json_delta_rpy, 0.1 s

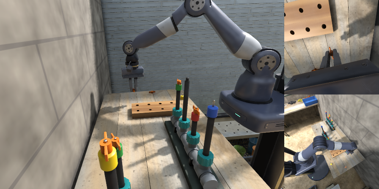R 609 -179 87, 0 -1 -100, 99 11 0, 13. Base. Camera 628 636 401, -7 -92 -39, -99 10 -4

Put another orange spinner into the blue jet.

{"arm": {"position": {"x": -7.2, "y": 23.9, "z": 9.5}, "rotation": {"roll": -0.3, "pitch": 0.0, "yaw": -0.7}, "grip": 0.08}}
